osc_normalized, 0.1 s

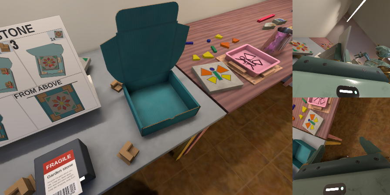R 298 -471 270, 51 -15 -84, -46 -88 -12, 110. L 394 510 269, 57 -75 33, -79 -38 49, 3. Base. Head 0 52. Camera 184 0 467, 61 0 -79, 0 -100 0

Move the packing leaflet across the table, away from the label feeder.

[0.000, 0.000, 0.000, 0.000, 0.000, 0.000, -1.00, 0.007, 0.003, 0.006, 0.000, 0.000, 0.000, 1.00, 0.000, 0.000, 0.000, 0.000, 0.000]
